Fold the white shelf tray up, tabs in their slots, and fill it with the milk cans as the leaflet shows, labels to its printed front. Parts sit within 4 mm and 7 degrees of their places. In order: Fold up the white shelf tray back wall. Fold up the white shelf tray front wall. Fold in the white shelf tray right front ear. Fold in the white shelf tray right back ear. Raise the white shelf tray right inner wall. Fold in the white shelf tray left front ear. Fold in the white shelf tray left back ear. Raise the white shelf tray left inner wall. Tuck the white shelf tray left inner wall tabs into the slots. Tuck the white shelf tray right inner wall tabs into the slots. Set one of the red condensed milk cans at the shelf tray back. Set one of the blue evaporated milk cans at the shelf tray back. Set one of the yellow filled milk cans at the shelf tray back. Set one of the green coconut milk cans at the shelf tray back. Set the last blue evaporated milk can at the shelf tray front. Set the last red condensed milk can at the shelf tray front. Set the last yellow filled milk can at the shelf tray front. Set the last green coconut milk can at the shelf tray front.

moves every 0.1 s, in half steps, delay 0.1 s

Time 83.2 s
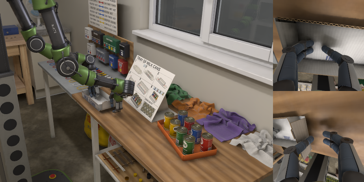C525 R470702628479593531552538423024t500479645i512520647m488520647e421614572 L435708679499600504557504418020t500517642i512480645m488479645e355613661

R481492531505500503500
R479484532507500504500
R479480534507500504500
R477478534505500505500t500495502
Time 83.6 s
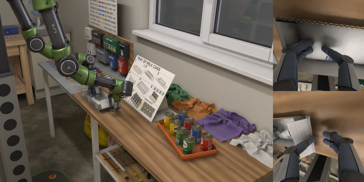C525 R467701633477591534551541425019t500483644i512520647m488520647e420615572 L435708679499600504557504418020t500516642i512479645m488479645e356613661

R477480534505500503500t500493503
R479484534t500493503
R481490531502500501500t500494502
R483502525t500496501
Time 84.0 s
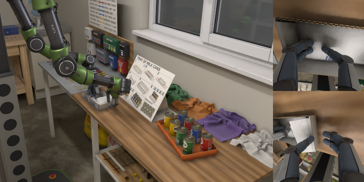C525 R464697638476590536551544426024t500479646i512520647m488520647e417615572 L435708679499600504557504418020t500517642i512479645m488479645e355613660

R486514520
R491520512t500499500
R494520510
R493514514495500497500t500501500
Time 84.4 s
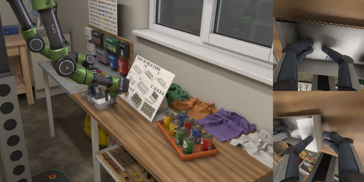C525 R461699641475590537550545426026t500476646i512520647m488520647e418615573 L435708679499600504557504418020t500517642i512479645m488479645e355613660

R490508519490500494500t500501500
R487506524483500490500t500501500
R485506524475500483500t500501500
R486508520469500481500t500502500
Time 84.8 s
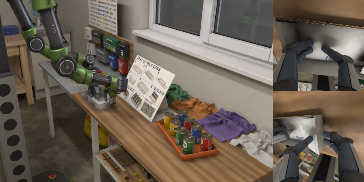C525 R460700644479592532552538424025t500477646i512520647m488520647e415615573 L435708679499600504557504418020t500517642i512479645m488479645e356613660

R491512514466502477500
R495518512466502477500t500502499
R496522509466500477500
R497526507470500478500
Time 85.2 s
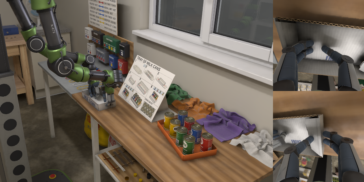C525 R458702646491599514555517418023t500479645i512520647m488520647e413616574 L435708679499600504557504418020t500517642i512480645m488479645e356613661

R499526504475500483500
R500522502485500489500
Ri500501500
hold
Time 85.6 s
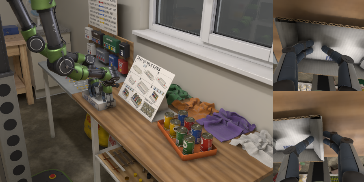C525 R458705646499600501556501417023t500479645i512520647m488520647e413615575 L435708679499600504557504418020t500517642i512480645m488479645e356613660

R502504501498500499500t500500501
hold
hold
Rt500501500
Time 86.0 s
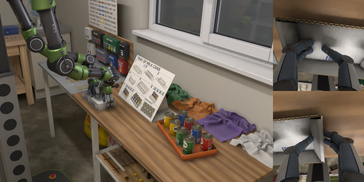C525 R458706646500600500556500417025t500478646i512520647m488520647e413615575 L435708679499600504557504418020t500517642i512480645m488479645e356613660

R502502500i500495500m500495500
R503502497
R505502495i500495500m500498500
R505502495t500506498i500497499m500497499
R505502495t500517494i500491496m500490496
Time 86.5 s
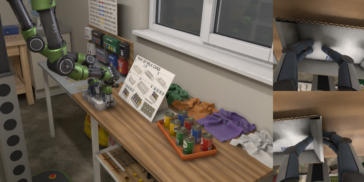C525 R459706645500600500556500417022t500477646i512517647m488517647e413615575 L435708679499600504557504418020t500517642i512480645m488479645e355613660

R505500495t500525489i500484493m500483493
R505502495t500527487i500482492m500482492
R505504497498500499500m500482493
R503510497493500496500m500483493 Lt500502502
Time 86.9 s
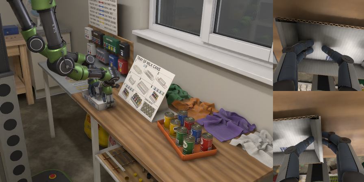C525 R459706645500600500556500417014t500482644i512513645m488513645e413615575 L435708679499600504557504418020t500517642i512480645m488479645e355613660

R502514500486500491500t500523490m500484493 Li500501501m500502501
R499514504480500486500t500517492i500486494m500485493
R499516504475500483500
R499516504478500485500
